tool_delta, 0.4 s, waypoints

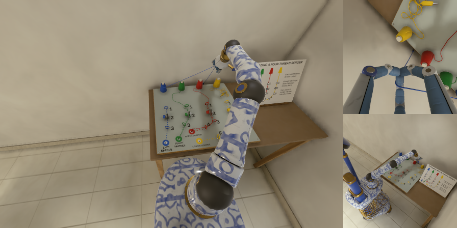R 326 481 796, 8 81 59, -93 27 -24, 0, tips 0 -7 133, 6 4 134, -7 4 133. Base. Head -6 51. Camera 1456, 0 78 62, 100 0 0

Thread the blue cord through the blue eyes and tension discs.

R488497488501497500500t500503498i495496496m504498497 B500500500 E501500
